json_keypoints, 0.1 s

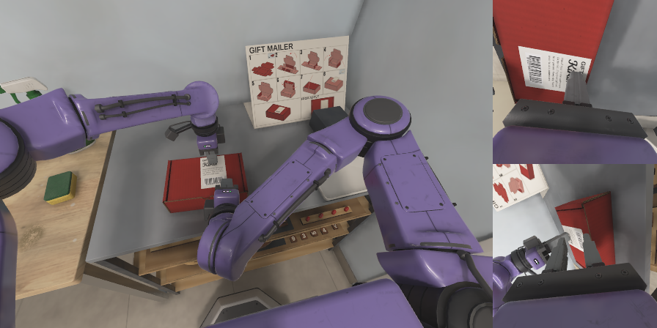R 395 -23 114, 84 -9 -53, -52 15 -84, 31. L 532 3 83, 0 -1 -100, 100 -7 0, 0. Base. Head -12 51. Camera 123 -15 549, 61 -13 -78, -21 -98 0
{"right": {"points": [294.0, -12.3, 177.7, 408.4, -26.4, 135.5, 381.8, -18.9, 92.2]}, "left": {"points": [532.2, 3.8, 202.9, 542.3, 2.2, 83.0, 522.4, 3.6, 82.9]}, "base": [0.0, 0.0, 0.000], "head": [-0.214, 0.892]}

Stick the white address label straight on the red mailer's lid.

{"right": {"points": [303.4, -65.9, 208.1, 411.3, -93.3, 155.8, 382.7, -74.2, 114.4]}, "left": {"points": [532.7, 3.6, 204.8, 542.5, 2.1, 84.8, 522.5, 3.5, 84.8]}, "head": [-0.212, 0.892]}
